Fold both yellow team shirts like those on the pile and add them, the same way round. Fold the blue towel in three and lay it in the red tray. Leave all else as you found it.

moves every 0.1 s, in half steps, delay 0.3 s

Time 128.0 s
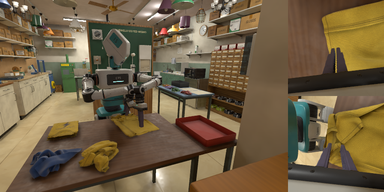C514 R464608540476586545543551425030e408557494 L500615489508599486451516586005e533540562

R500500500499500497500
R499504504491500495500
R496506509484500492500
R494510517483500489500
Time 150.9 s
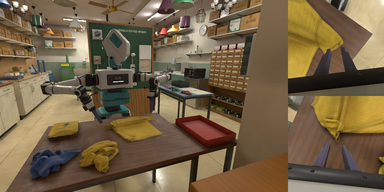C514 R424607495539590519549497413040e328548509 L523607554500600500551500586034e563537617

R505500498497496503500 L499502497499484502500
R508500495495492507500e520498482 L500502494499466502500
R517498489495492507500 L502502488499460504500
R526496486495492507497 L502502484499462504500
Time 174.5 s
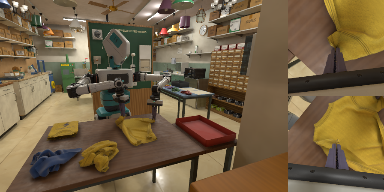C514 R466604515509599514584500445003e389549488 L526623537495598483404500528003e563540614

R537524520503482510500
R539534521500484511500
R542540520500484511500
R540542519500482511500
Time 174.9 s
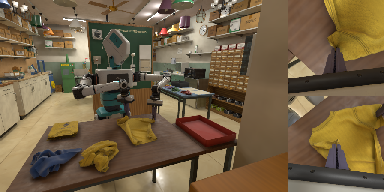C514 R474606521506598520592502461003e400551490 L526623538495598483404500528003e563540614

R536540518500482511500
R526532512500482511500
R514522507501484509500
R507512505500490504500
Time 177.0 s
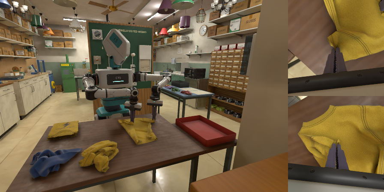C514 R479621521493599512597509479003e411554495 L526623537495598483404500528003e563540614

hold
hold
R500500500500500500510
R500500500500500500506
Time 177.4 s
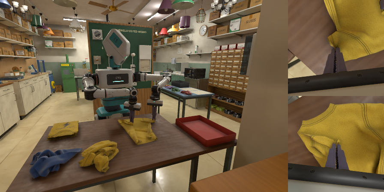C514 R479622520494599510597508479003e411554495 L526623538495598483404500528003e563540614

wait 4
R500500500500500500509
R500498500
R500498500500500500517
R500496500
R500496500500500500515
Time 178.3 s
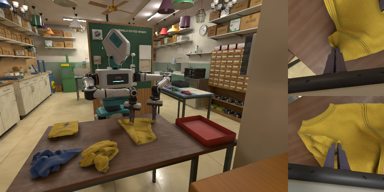C514 R479622520494599510597508479009e411554495 L526623538495598483404500528003e563540614

R499488497498502499500
R495478496496504499500
R491468495497504497500
R488460493497504497500
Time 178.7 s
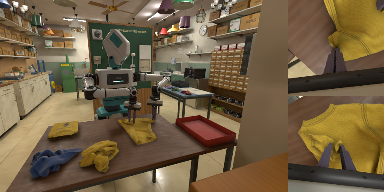C514 R479621520494599510597508479027e411553495 L526623538495598483404500528003e563540614

R483460489496504499500
R481464489496506499503
R477472483499514497500
R469478475501524498504 L498498499
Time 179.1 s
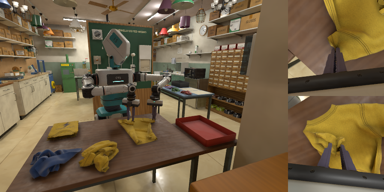C514 R476612519496600507597505475027e407549492 L526623538495598483404500528003e563540614

R459482466503528497500 L494492498502494501500
R452482458503528497500 L488484498503486499500
R442482450501528496500 L479472494503484499500
R437482445501528496500 L469460491504484500500
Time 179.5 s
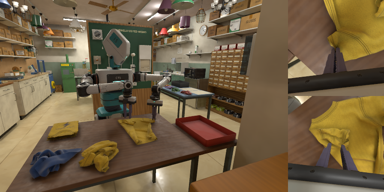C514 R470607513500600507592503460031e397547489 L525622537495599484403499526003e563539613

R434484441501528498500 L461452490504484500500
R435486439503528499503 L457446488504484500500
R437488440501528496500 L457444488504484500500e488470459
R439490445501528496500 L457444488504484500500e484462458
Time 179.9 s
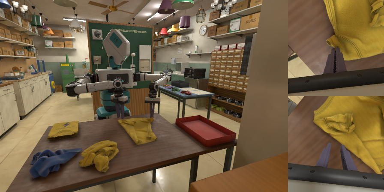C514 R456603502504600508581501442031e379546488 L519614536498599486401500514003e562536607

R447490452501528498500 L459450489504484500500
R458492459501528498500 L465456491504484501500
R471494470501528496500 L476468495504484501500
R482496480501526496500 L484480496504486500500
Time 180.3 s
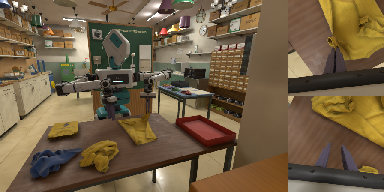C514 R445601491509599508569500427034e366545489 L511603534500599488400500504003e559531600

R491500490501516498500 L493490497503490499500
hold
L500500500
hold
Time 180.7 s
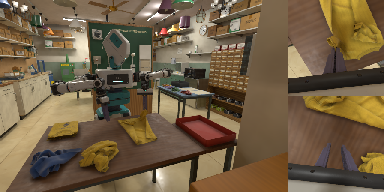C514 R439599485513599507553499415034e358545491 L506597532501600491400500493003e556527594

hold
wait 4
L493502497501488498500
L484506492501476496500
L473508486502470494500
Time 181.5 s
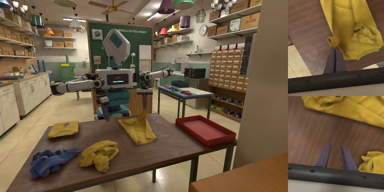C514 R439600485513599507553499415034e357545491 L506597532501600491400500492003e556526593

L462512482502470494500
L453516478502472494500
L449518477501472496500
L451518477500472496500
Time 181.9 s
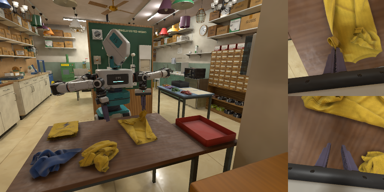C514 R439600485513599507553499415034e357545491 L501598530505600493403503475003e551525585

L455520479500472496500e455498449
L456524479504472495500
L459530478508474496500
R500500500 L459540478509474499500
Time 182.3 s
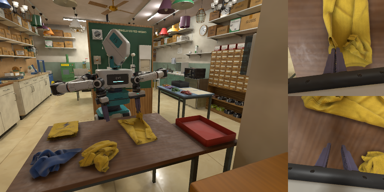C514 R439600485512599507553499415034e357545491 L491602525511599496411508455003e542525572

L461544479509474499500
L463544480509474499500
L467540481509474499500
L474532488507474498500
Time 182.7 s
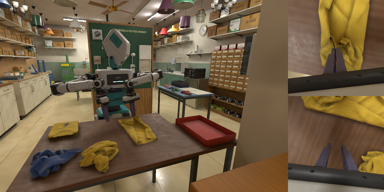C514 R439600485512599507553499415034e357545491 L482610521513599505422513438003e530530561

L483520494508476496500
L493510497505486498500
hold
hold
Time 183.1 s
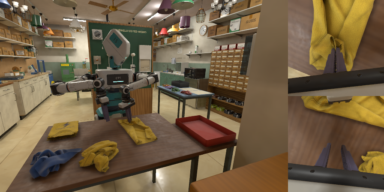C514 R439600485513599507553499415034e357545491 L475618517513598514436519426003e521536555

hold
L498502499500498500500
L498506499
L498508499
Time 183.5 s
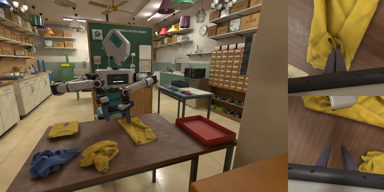C514 R439600485513599507553499415034e357545491 L475618517513598516439521423003e521536555

L498506499500500500510
L498504499500500500506
L498500499
L498500499
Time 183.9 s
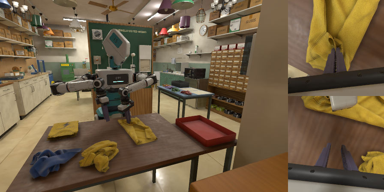C514 R439600485513599507553499415034e357545491 L475620517513598516440521423003e520537555

hold
hold
hold
hold
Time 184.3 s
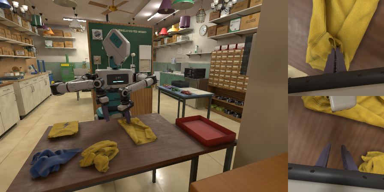C514 R439600485513599507553499415034e357545491 L474620517513598516440521423008e520537555

L500500500500500500509
L498498499
L498498499500500500518
L498496499
L500494500500502500500
L503486499497508501500
L507476498493516502503e515472510
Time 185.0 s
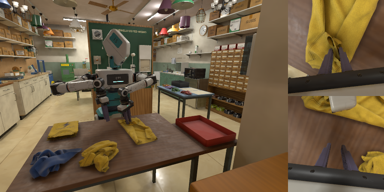C514 R439600485513599507553499415034e357545491 L474620517513598516440521423026e520537554

L511462500491520501500e517468511
L515454499493520502500e522470515
L517456500493518502500
L520466499493518502500
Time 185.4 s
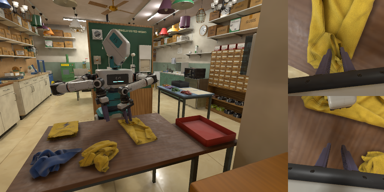C514 R439600485513599507553499415034e357545491 L475616516513598512433518428029e523533556

L523478496495526502500
L529488490495532502503
L538494484495534502500
L544494480497536503500
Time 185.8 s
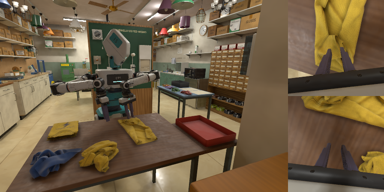C514 R439600485513599507553499415034e357545491 L479607516513599504423513438029e528528560

L548494475497536503500
L548496473495534502500
L546498474495534502500
L538498478497534503500
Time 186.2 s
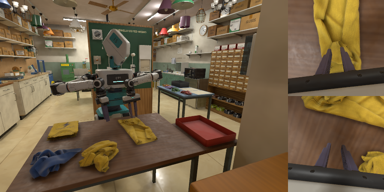C514 R439600485513599507553499415034e357545491 L487605513511599498409509460032e535528565

L528498483497534503500e517496517
L518498487495532502500e514498514
L509498493496520500500
hold
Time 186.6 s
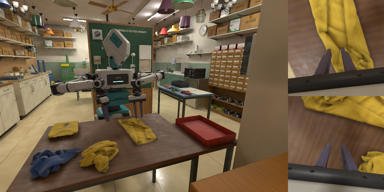C514 R439600485513599507553499415034e357545491 L496605507507599492401506484032e540529570

L500500500500502500500
hold
hold
B501500500
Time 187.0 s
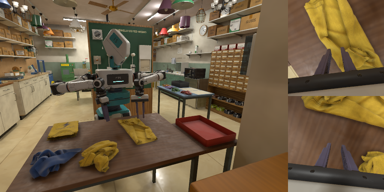C514 R439600485513599507553499415034e357545491 L498604506505599489400505497032e542529571

B509500500
B523500500
B534500500
B533500500
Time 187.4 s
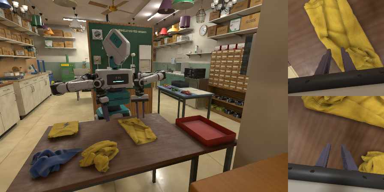C514 R439599484513599507553499415034e358545490 L498604505505599489400505497032e542530570

B521500500
hold
hold
hold
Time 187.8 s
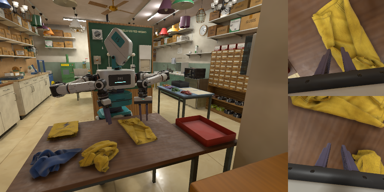C514 R446600472512599507553500415034e364545479 L505605494505599490400505497032e549530559

hold
hold
hold
R507502498 L501500496499514502500
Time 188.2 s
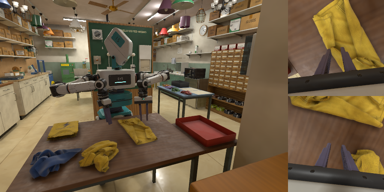C514 R446600473513599507553499415034e364545480 L505604494505599490400505497032e548530559

R515504493501502498500 L504502489499528502500
R528508487501504498500 L509506482499534504500
R539510482501504498500 L514508475497534503500
R549514478503504499500 L518510468497534503500
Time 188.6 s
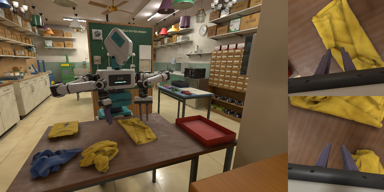C514 R447600472513599507552499415034e365545479 L505605493503599489400504507032e549530560

R557516474 L520510463497534503500
R564518471501502498500 L522512459497534503500
R570518468499504497500 L524512458497532501500
R574520468499504497500 L525514456497532501500
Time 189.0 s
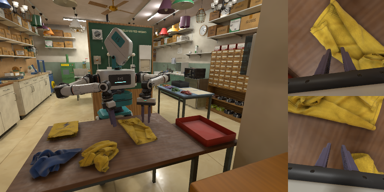C514 R456602468514599508550500413034e372546478 L508606488498599487405502530032e550533560

R575522466 L526514452497534503500
R573522465501502498500 L526514452497534503500
R572520467501504496500 L526512454497534503500e473510475
R568516468500504496500 L524512460497534501500
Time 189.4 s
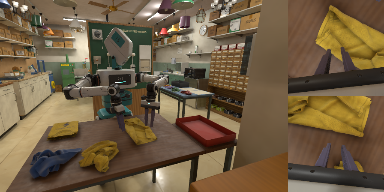C514 R473607461515599508548500412034e391548476 L514609477492599487417500555032e546538556

R562516472499504497500 L523510462497534501500
R554514475499504497500 L516510468497534503500
R544510478 L514508473497534503500
R532506484499504497500 L509506482496534500500
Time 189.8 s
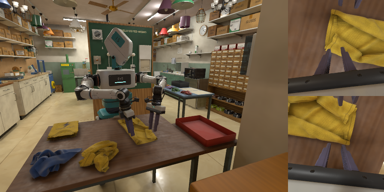C514 R487611454517598510546501411034e408549479 L519612468486598489433499575032e539541550

R519504490 L504502489496532500500
R508502495499502497500 L502500494497520501500
hold
hold
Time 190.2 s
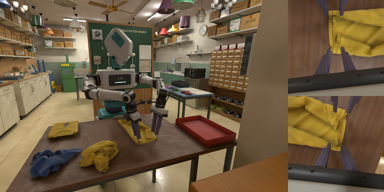C514 R495613451518598510544501410034e417549482 L521613464482598491454500589032e531543545

R500506500 L502508501501498498500
R497514501499500502500 L501514503
R495524502 L498524506501500496500
R494528504499500502497 L500530506
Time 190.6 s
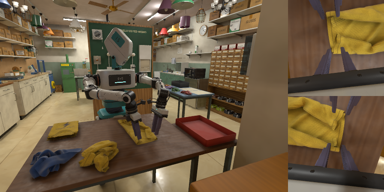C514 R495614451519598509543500410034e417549482 L522614464481598491457500590032e530544545

R494532504497500501497 L497532507501500498500
R494532504497500501497 L497532507501498498500
R494526504499500502500 L498526506
R495516502499500502500 L500516504501500498500
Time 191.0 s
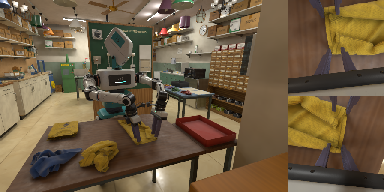C514 R494620451517598508544500410034e416552482 L521620465483598492457500590032e531547545

R497508501499500502500 L501508503
L500506500501500498500
R500506500
hold
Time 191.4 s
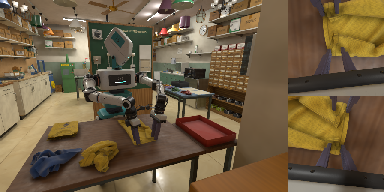C514 R493623452516598507543499410031e416553482 L521623466484598492456500590032e532548546

hold
R500506500500500500492 L502504501500500500492
hold
hold
hold
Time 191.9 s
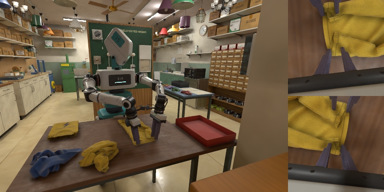C514 R493623452516598507544500410031e416553482 L521623466485599492456500590032e531548546

L500504500500500500503
R501506498500500500503
hold
hold
R500504500500500500497 L500504500500500500496
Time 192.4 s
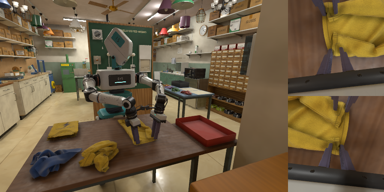C514 R493623452516598508544500410024e416553482 L521623466485599492456500590024e532548546

hold
hold
R500506500500500500492
hold
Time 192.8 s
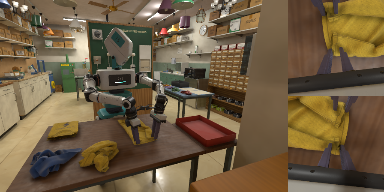C514 R493623452516598508544500410027e416553482 L521623466485599492456501590024e532548546

R499504497500500500503
R499504497499502502496 L501504498500500500494
hold
R501504498498500499500
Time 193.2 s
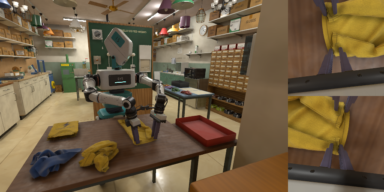C514 R493623452516598508544500410019e416553482 L521623466485599492456501590020e532548546

hold
hold
hold
R501504498500500500494 L500504500500500500495
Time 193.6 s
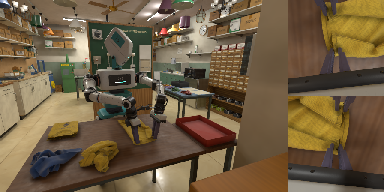C514 R493623452516598507543499410015e416553482 L521623466485599492456500590014e532548546

hold
L503504499500500500495
hold
L500504500
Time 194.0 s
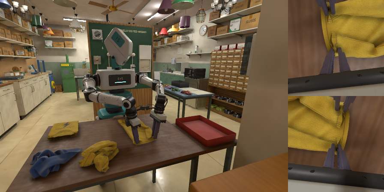C514 R493623452516598507543500410009e416553482 L521623466485599492456500590014e532548546

R501504498500500500497 L500504500500500500497
hold
R501504498500500500504 L500502500500500500503
R498504499500500500495 L500502500500500500495
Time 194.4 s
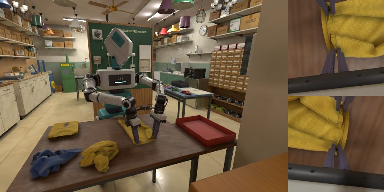C514 R493623452516598507543500410004e416553482 L521623466485599492456500590005e532548546

hold
R501504498
hold
hold
